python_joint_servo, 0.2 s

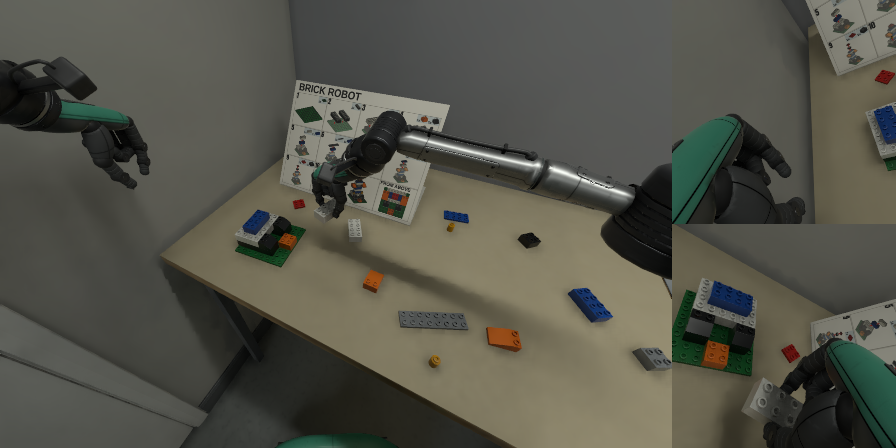R joints 86 34 -85 95 70 -56 21, 544 -6 115, 0 0 -100, 73 68 0, 14, tips 15 28 124, 15 68 125, 7 45 63, -10 42 56, -22 42 51. L joints 82 78 -60 115 75 -74 31, 495 315 244, 1 0 -100, -100 9 -1, 11, tips 15 -28 124, 15 -65 125, 7 -43 74, -10 -40 66, -21 -39 60. Torso joints 279. Base. Head -2 40. Camera 123 -4 486, 71 -3 -71, -4 -100 0
right.servo_j([1.497, 0.591, -1.477, 1.654, 1.218, -0.972, 0.375])
right.gripper.move(0.014)
right.move_thumb(0.015, 0.028, 0.124)
right.move_index(0.015, 0.068, 0.125)
right.move_middle(0.007, 0.045, 0.063)
right.move_ring(-0.010, 0.042, 0.056)
right.move_little(-0.022, 0.042, 0.051)
left.servo_j([1.426, 1.368, -1.050, 2.004, 1.316, -1.294, 0.546])
left.gripper.move(0.011)
left.move_thumb(0.015, -0.028, 0.124)
left.move_index(0.015, -0.065, 0.125)
left.move_middle(0.007, -0.043, 0.074)
left.move_ring(-0.010, -0.040, 0.066)
left.move_little(-0.021, -0.039, 0.060)
torso.move(0.279)
base.move(0.000, 0.000, 0.000)
head.move(-0.037, 0.694)

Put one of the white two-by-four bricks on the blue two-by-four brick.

right.servo_j([1.509, 0.484, -1.460, 1.560, 1.262, -0.986, 0.298])
right.gripper.move(0.000)
right.move_thumb(0.018, 0.053, 0.116)
right.move_index(0.019, 0.044, 0.117)
right.move_ring(-0.011, 0.042, 0.056)
left.servo_j([1.426, 1.368, -1.050, 2.003, 1.317, -1.292, 0.545])
left.move_middle(0.006, -0.043, 0.075)
left.move_ring(-0.010, -0.041, 0.066)
left.move_little(-0.021, -0.039, 0.059)
